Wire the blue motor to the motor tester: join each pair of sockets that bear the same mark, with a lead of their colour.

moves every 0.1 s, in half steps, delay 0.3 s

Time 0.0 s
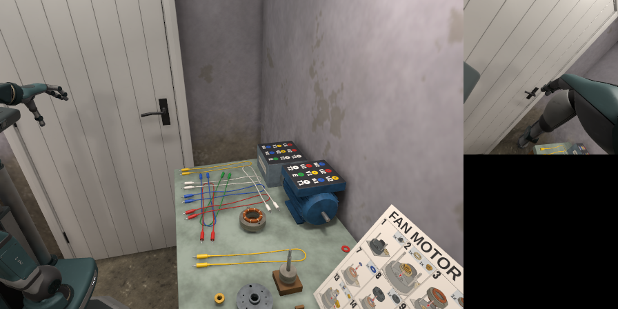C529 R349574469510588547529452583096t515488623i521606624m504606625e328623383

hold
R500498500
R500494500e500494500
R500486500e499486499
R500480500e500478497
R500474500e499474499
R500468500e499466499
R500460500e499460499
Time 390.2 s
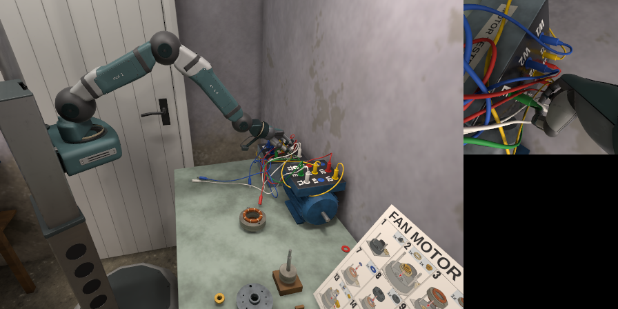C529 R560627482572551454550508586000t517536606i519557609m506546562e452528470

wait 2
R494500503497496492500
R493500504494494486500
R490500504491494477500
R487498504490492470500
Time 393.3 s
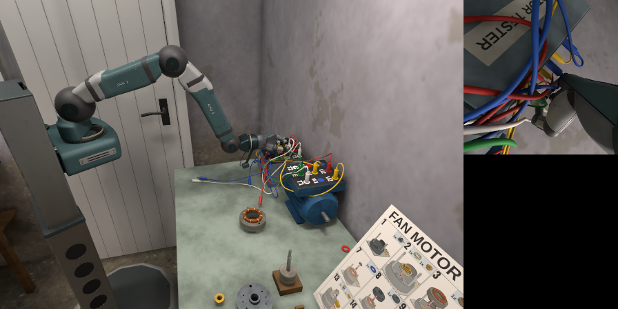C529 R558622481589506455545499589000t517536606i519557609m506546562e457538471

hold
hold
hold
hold
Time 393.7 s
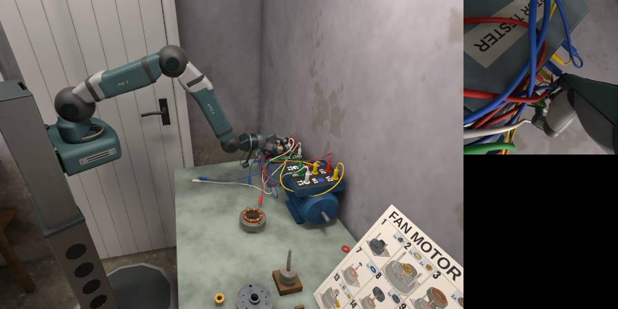C529 R558622482589506455545499589000t517536606i519556609m506546562e457538472

R493510504
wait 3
R494512506497498503500
R494516508500498511500
R497520511503500520500
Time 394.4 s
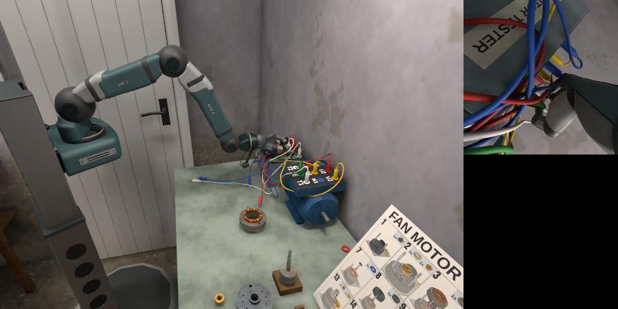C529 R558622482589506455545499589000t517536606i519556609m506546562e457538472

R497522511504500524500
R496524513501500518500
R496530510
R494532506496498504500
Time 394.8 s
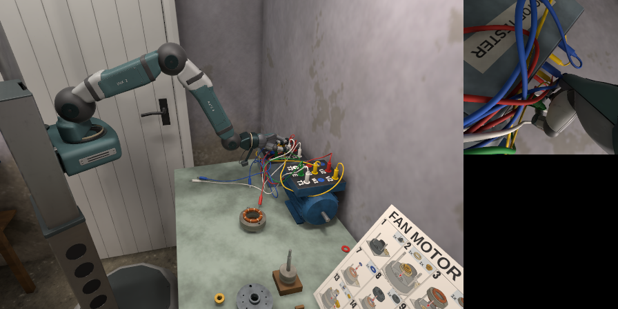C529 R558624482588518455545500589000t517536606i519556609m506546562e455535472

R493532504
hold
R493530499
hold
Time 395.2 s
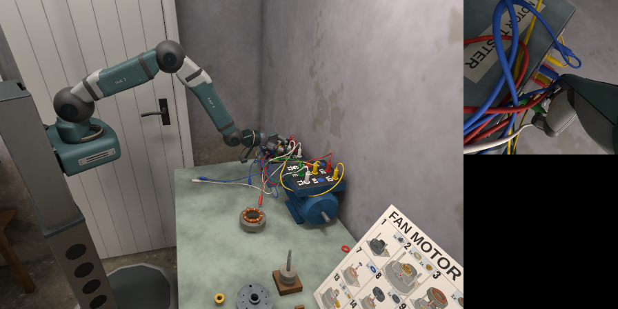C529 R559626484586525456545500589000t517536607i519556609m506546562e455535472

hold
R494522486492500497500
R496520484
hold
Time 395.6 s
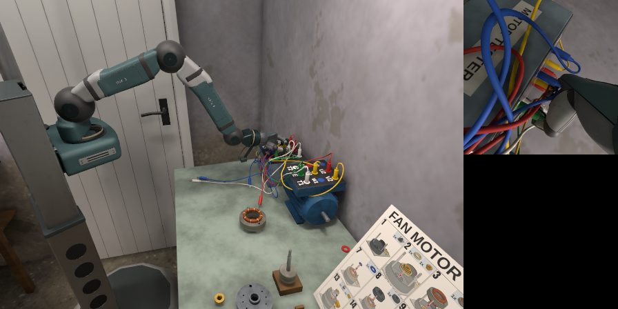C529 R558627486586526457544501590000t516536607i519556609m506546562e455535473

hold
R496522490
hold
hold
